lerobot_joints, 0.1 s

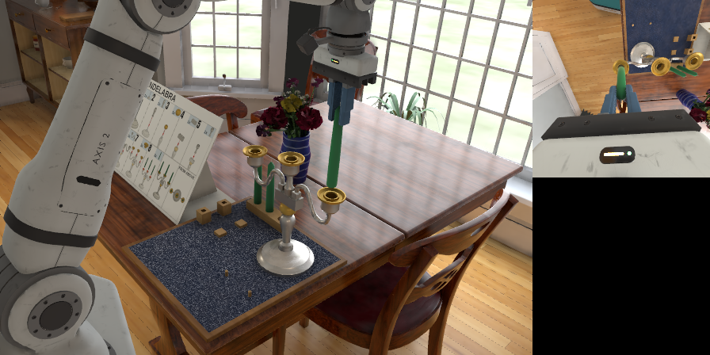R joints -18 24 78 0 78 3, 600 175 418, 0 0 -100, -26 96 0, 16. Torso joints 519. Base. Camera 109 -573 787, 37 79 -49, 91 -41 3
{"j1.pos": -17.9, "j2.pos": 23.9, "j3.pos": 77.9, "j4.pos": 0.0, "j5.pos": 78.0, "j6.pos": 2.6, "grip.pos": 14, "t1.pos": 518.8, "forward.pos": 0.0, "left.pos": 0.0, "turn_left.pos": 0.0}

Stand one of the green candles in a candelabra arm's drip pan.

{"j1.pos": -17.5, "j2.pos": 24.0, "j3.pos": 78.2, "j4.pos": 0.5, "j5.pos": 77.7, "j6.pos": 2.1, "grip.pos": 0, "t1.pos": 518.8, "forward.pos": 0.0, "left.pos": 0.0, "turn_left.pos": 0.0}
